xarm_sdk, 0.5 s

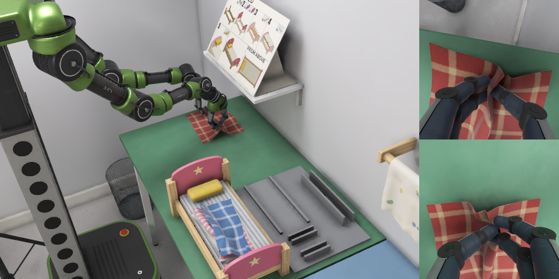R 662 21 42, -2 -1 -100, -100 -2 2, 0, tips 0 3 142, 12 14 144, -12 1 146. L 669 195 12, 0 0 -100, 100 10 0, 0, tips 0 9 147, 12 -7 148, -12 -5 148. Base. Camera 30 -1582 1292, 27 75 -61, 91 -40 -8
right.set_servo_cartesian([661.8, 21.2, 41.5, 179.0, -0.4, -89.0])
right.set_gripper_position(0)
right.move_thumb(0.0, 3.1, 141.9)
right.move_index(11.5, 14.3, 144.1)
right.move_middle(-11.5, 1.3, 145.9)
left.set_servo_cartesian([669.3, 195.5, 12.0, -179.9, 0.1, 95.5])
left.set_gripper_position(0)
left.move_thumb(0.0, 8.7, 146.7)
left.move_index(11.5, -7.0, 147.6)
left.move_middle(-11.5, -4.5, 148.0)
base.move(0.0, 0.0, 0.0)

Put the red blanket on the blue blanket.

right.set_servo_cartesian([658.6, 20.2, 49.4, 179.3, -0.1, -89.0])
right.set_gripper_position(3)
right.move_thumb(0.0, 18.7, 132.0)
right.move_index(11.5, 5.7, 140.9)
right.move_middle(-11.5, -16.3, 136.6)
left.set_servo_cartesian([666.1, 193.5, 20.9, -179.9, 0.1, 95.5])
left.move_thumb(0.0, -18.4, 131.2)
left.move_index(11.5, 14.0, 136.4)
left.move_middle(-11.5, 17.1, 136.3)
base.move(0.0, 0.1, 0.0)
